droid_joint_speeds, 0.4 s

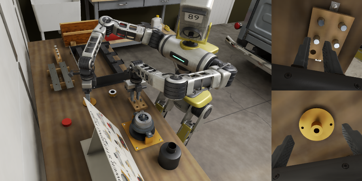R joints 108 46 -123 90 -77 71 -108, 488 -274 56, 0 0 -100, -56 -83 0, 89. L joints 96 -6 -102 99 94 -77 -3, 294 -107 51, 0 1 -100, -96 28 0, 24. Torso joints 393. Base. Camera 913 547 828, -54 -57 -63, -76 65 6

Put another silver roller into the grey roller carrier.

[0.00, 0.00, 0.00, 0.00, 0.00, 0.00, 0.00, 0.19, -0.05, -0.02, -0.05, -0.02, -0.05, 0.03, 0.01, 0.78, 0.000, 0.000, 0.000, 0.000]
